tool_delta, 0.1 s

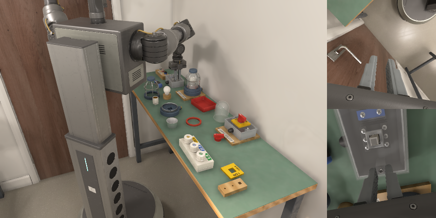R 83 669 1578, 0 100 0, 92 0 38, 15. L -390 284 1568, 0 100 0, -50 0 -87, 17. Base. Camera 1585, -1 50 87, 100 2 0

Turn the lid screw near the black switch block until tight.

R500499501500499440500 L500500500500500500500
